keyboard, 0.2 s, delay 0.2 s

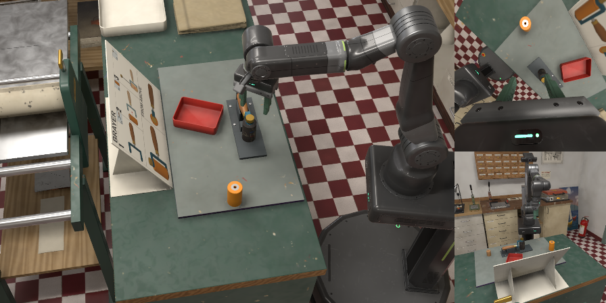R 90 1184 1061, 2 100 -1, -89 2 45, 59. Base. Camera 1492, 1 80 60, 100 -1 0

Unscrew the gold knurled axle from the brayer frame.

> f33 w34 e17
